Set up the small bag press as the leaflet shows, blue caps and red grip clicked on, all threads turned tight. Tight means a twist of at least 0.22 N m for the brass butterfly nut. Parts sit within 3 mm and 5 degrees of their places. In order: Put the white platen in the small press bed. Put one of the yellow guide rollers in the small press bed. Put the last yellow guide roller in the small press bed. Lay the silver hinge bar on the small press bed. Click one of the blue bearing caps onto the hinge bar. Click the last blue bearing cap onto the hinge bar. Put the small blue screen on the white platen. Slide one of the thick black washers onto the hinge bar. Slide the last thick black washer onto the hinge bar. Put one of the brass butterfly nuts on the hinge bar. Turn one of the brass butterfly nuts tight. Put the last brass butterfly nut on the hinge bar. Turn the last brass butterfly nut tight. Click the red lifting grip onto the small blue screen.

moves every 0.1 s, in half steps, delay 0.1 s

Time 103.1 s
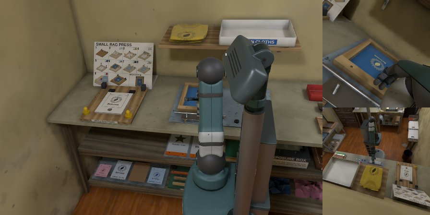C535 R532733573487599511524492597064t515507624i521586625m504586625e531623476

hold
R500518500
R500536500
R502546501
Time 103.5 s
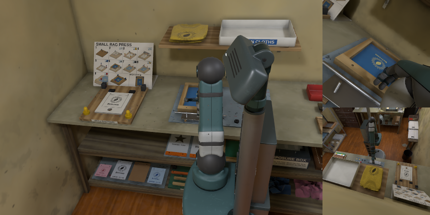C535 R532736573487599511524492597064t515507624i521586625m504586625e532623477

R500544500
R500534496
R499524493
R499512493
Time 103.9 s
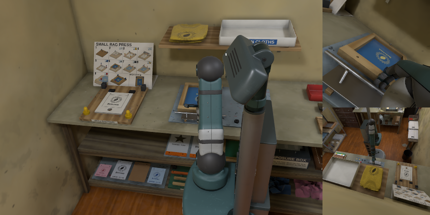C535 R532744573487599511524493597065t515507624i521586625m504587625e532625484

hold
Ri501499501m501499501
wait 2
Rt500506500i500495500m500495500
Ri500496500
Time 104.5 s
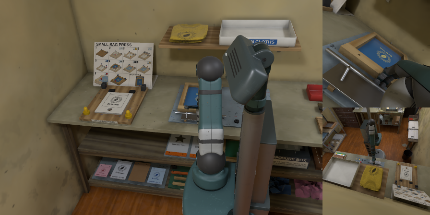C535 R532745572487599511524492597065t515507624i522587626m505586626e532626484

Rt500506500i500501499m500499499
Rt500505501i500503500
Rt500503500i499498500m500498500
Rt501507500i499493500m500495500
Rt501512498i499489499m500493499
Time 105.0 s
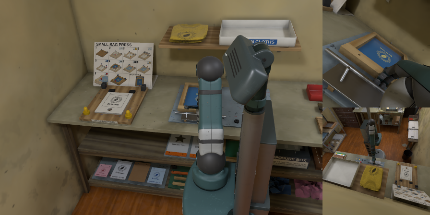C535 R532745572487599511524493597058t515513625i521586625m504584625e532626484

Rt501514498m500493499
R500496500503500499500t501515498i500491499m500493499
R500484500
R502466501504500500500
